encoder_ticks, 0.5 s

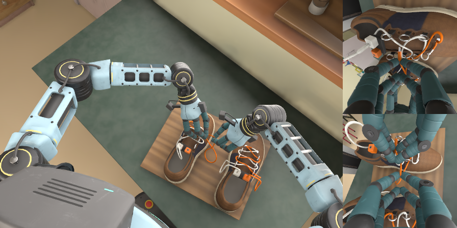R joints 78 43 -96 93 -68 69 -141, 432 -97 140, -28 43 -86, 96 11 -26, 0, tips 19 -6 133, 19 8 133, -19 6 132, -19 -6 132. L joints 76 24 -94 81 -61 68 53, 420 -28 152, -40 -51 -76, 89 -1 -46, 0, tips 19 8 131, 19 -9 131, -19 -6 132, -19 5 132. Torso joints 774. Base. Camera 149 -127 1025, 31 23 -92, 48 -88 -6
2939,2539,956,3103,1272,2836,440,0,19,-6,133,19,8,133,-19,6,132,-19,-6,132,2909,2322,982,2964,1357,2824,2651,0,19,8,131,19,-9,131,-19,-6,132,-19,5,132,774,0,0,2048

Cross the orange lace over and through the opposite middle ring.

2930,2533,953,3095,1268,2828,435,0,19,0,130,19,-1,129,-19,-1,129,-19,1,129,2901,2319,979,2953,1354,2821,2640,0,19,1,128,19,2,126,-19,5,127,-19,-5,127,774,0,0,2048
